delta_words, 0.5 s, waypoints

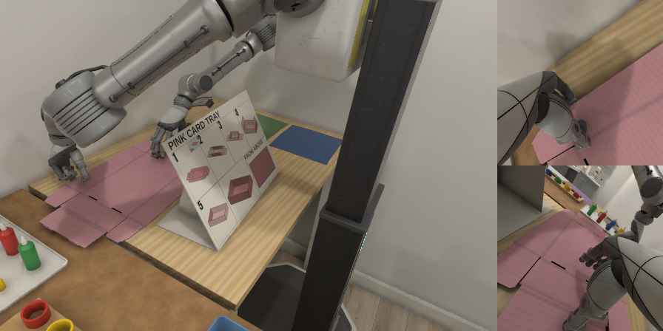R -220 586 990, -6 99 -13, -47 -14 -87, 104, tips 9 -8 133, 25 112 135, 7 113 135, -11 113 131. L -449 606 795, 41 89 -20, 80 -45 -39, 10, tips 17 -35 118, 18 -74 127, 7 -47 76, -11 -44 68. Base. Camera 630, 4 54 84, 100 -7 0

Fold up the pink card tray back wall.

R left 37 up 4 near 84 tipaway 5 ccw 1 tipright 2 close 1t500499500i500500500r500500500 L left 1 down 1 near 1 tipaway 0 open 1t501500500i499499500m500500500r500500500 B500500500
